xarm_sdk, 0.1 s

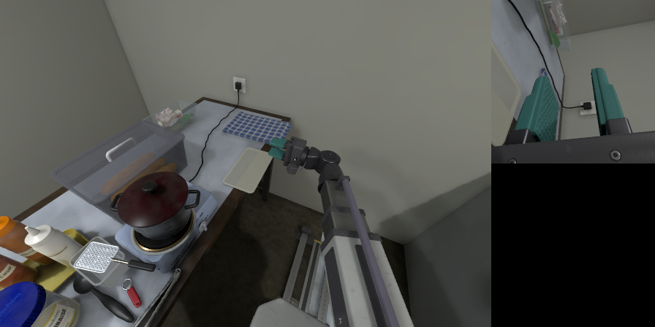R 529 363 152, -1 100 0, 1 0 100, 35. Base. Head 28 44. Camera 27 209 567, 63 34 -69, 47 -88 0
arm.set_servo_cartesian([529.5, 362.9, 151.5, 90.1, -0.4, -179.2])
arm.set_gripper_position(314)
base.move(0.0, 0.0, 0.0)
head.move(28.1, 44.0)

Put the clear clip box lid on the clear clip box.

arm.set_servo_cartesian([529.5, 362.9, 147.5, 90.1, -0.4, -179.2])
